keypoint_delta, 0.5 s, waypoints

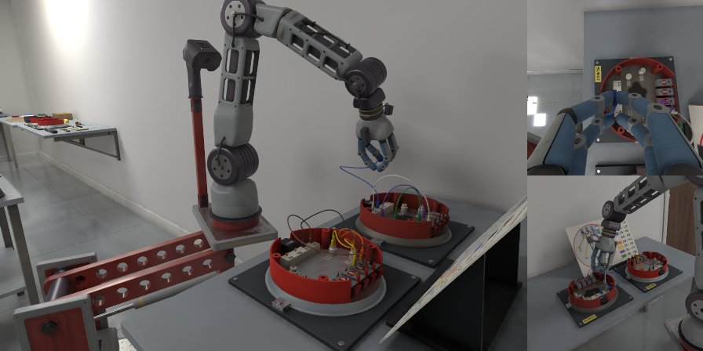R 319 233 938, 29 91 29, 68 1 -73, 0, tips 19 -8 143, 18 7 145, -18 9 147, -18 -8 146. Base. Camera 414, -1 27 96, 100 2 0

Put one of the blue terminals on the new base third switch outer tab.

R472586491538466536538466536t499535473i500451452m500500500r500500500 B500500500
